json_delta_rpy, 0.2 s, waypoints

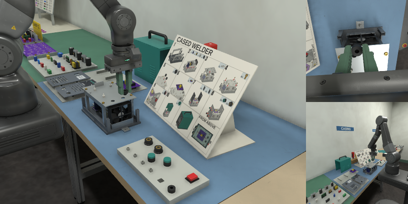R 377 -154 946, 0 0 -100, -100 -1 0, 19. Base. Camera -54 -946 1339, 51 74 -44, 82 -57 0

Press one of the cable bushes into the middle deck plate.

{"arm": {"position": {"x": 5.9, "y": 26.3, "z": -10.0}, "rotation": {"roll": 0.4, "pitch": -0.1, "yaw": -0.3}, "grip": 0.00}, "base": {"forward": 0.0, "left": -0.3, "turn_left": 0.0}}
